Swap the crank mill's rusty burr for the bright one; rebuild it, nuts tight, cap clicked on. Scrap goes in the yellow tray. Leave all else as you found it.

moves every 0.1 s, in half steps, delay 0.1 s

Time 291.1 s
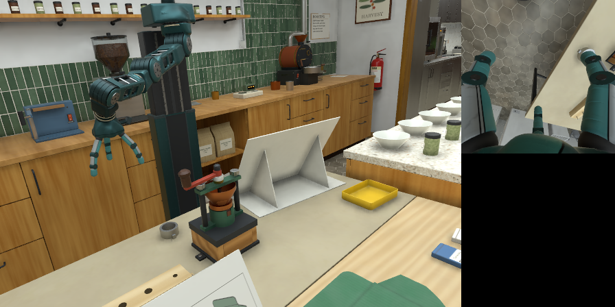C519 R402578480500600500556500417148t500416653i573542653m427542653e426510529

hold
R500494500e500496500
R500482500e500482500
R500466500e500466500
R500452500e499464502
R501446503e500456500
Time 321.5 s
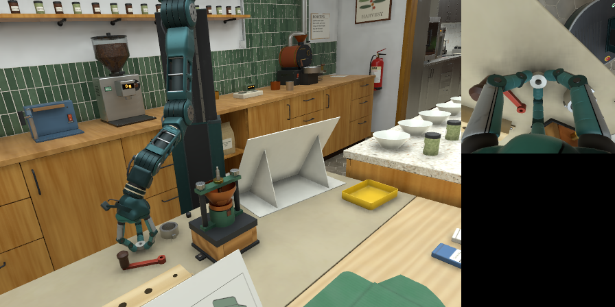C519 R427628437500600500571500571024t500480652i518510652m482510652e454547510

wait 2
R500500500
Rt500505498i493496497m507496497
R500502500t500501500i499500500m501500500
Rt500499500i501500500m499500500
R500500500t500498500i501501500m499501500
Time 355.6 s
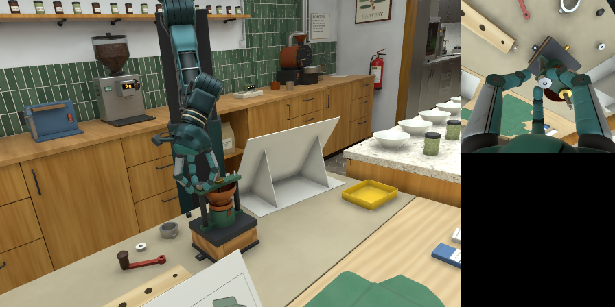C519 R474578424500600501567499575031t500477653i522512653m480512653e470542498

R494500533m501499499
R505500542
R515502541m508495498
R521500530m510494497
R529500509m509495497
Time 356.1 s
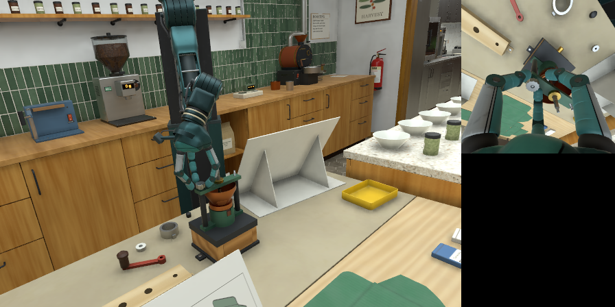C519 R477578432500600500567500574030t500475653i520512652m481511652e470544504

R533500492m502499499
R534502478m499501501
R535502470t500507498
R524502467t500510497m498501501
R507500469t500510496
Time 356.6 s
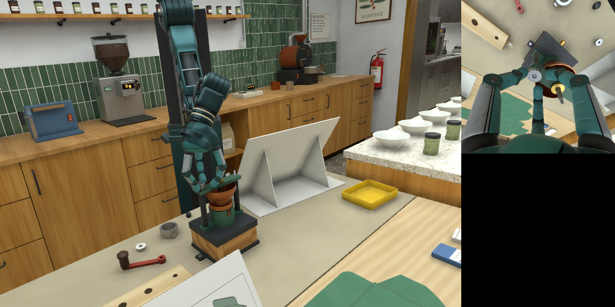C519 R482578427500600501567500574029t500476653i520512652m481511652e473542499

R483498474
R468498481t500499500
R457500489i495497499
R455502495t500497502i491495498
R466502506i489494497
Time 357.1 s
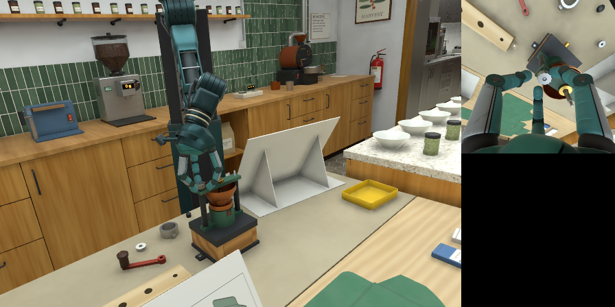C519 R476578424500600501567499574031t500478652i523514654m481511653e471541497

R482500522i492495497
R498500536i499499499
R507502544i502501501
R515502541i503502501m507496498
R519500528m509495497
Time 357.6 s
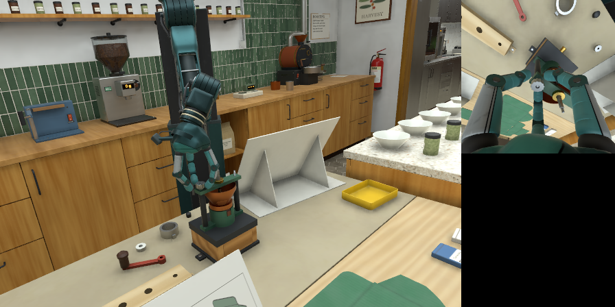C519 R476578431500600500567500575031t500477653i519511652m476514654e470544503

R527500507m508495497
R533502492m502499499
R536502478m499501500
R535502472t500506498m498501501
R523504469t500510497
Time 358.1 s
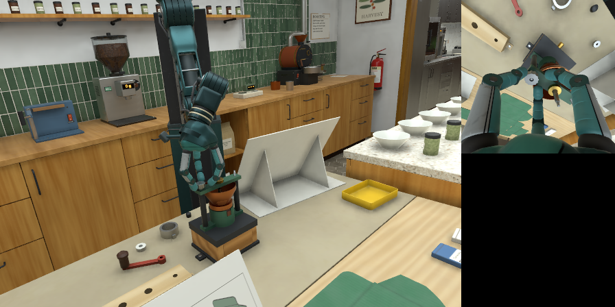C519 R481578428500600500567500574032t500471654i520511652m481511652e473542500

R505502471t500510496
R483498474
R468498479t500499500
R456498487i496497499
R457500495i491495497
